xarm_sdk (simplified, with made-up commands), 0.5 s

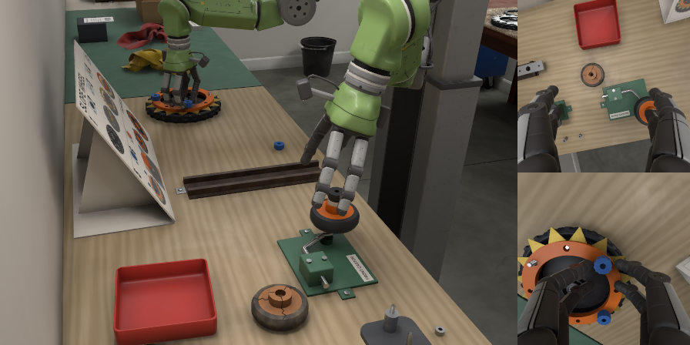R 485 -246 874, -1 0 -100, 70 72 -1, 31, tips 18 -24 147, 18 24 146, -18 23 146, -18 -23 147. L 399 527 1030, 32 -1 -95, -26 -96 -8, 126, tips 18 74 147, 18 -74 147, -18 -74 147, -18 74 147. Base. Camera 706 1192 1438, -26 -84 -48, -96 29 1
right.set_servo_cartesian([484.5, -245.5, 873.9, -179.6, -0.1, 135.7])
right.set_gripper_position(212)
right.move_thumb(18.4, -23.6, 146.8)
right.move_index(18.4, 23.8, 146.3)
right.move_middle(-18.4, 23.5, 146.4)
right.move_ring(-18.4, -23.1, 146.8)
left.set_servo_cartesian([398.8, 527.4, 1030.1, -175.2, -18.2, -16.4])
left.set_gripper_position(850)
left.move_thumb(18.4, 74.0, 146.6)
left.move_index(18.4, -74.1, 146.5)
left.move_middle(-18.4, -74.1, 146.5)
left.move_ring(-18.4, 74.1, 146.5)
base.move(0.0, 0.0, 0.0)

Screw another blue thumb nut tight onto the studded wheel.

right.set_servo_cartesian([489.2, -229.0, 874.0, -179.8, -0.3, 193.5])
right.set_gripper_position(214)
right.move_thumb(18.4, -23.4, 146.7)
right.move_index(18.4, 24.2, 146.4)
right.move_middle(-18.4, 22.8, 146.5)
right.move_ring(-18.4, -22.6, 146.4)
left.set_servo_cartesian([398.7, 527.3, 1030.2, -175.2, -18.2, -16.4])
base.move(-0.1, -0.2, 0.0)
